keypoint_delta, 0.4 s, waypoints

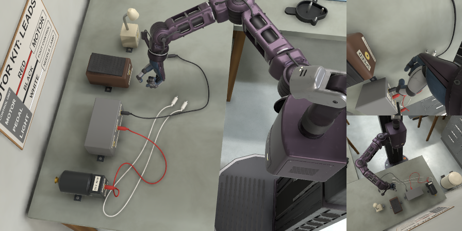R -137 1180 654, -69 45 -57, 58 81 -6, 13, tips 14 21 90, 14 58 91, 5 36 62, -8 34 55, -18 33 50. Base. Camera 2079, -2 91 41, 100 3 0

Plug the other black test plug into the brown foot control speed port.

R541494525471505558478501529t500500499i500500500m500500500r500500499l500500500
